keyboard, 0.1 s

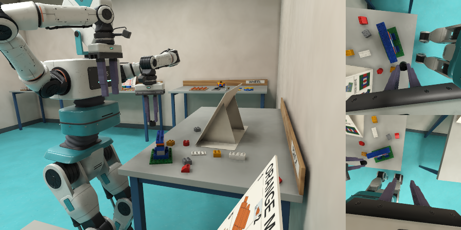R -231 98 850, 0 100 0, -39 0 -92, 48. L -109 261 1075, 0 100 1, -99 0 14, 25. Base. Camera 411, -1 22 97, 100 5 0

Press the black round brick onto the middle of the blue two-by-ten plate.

L> d11 r2 s24 q3 x25
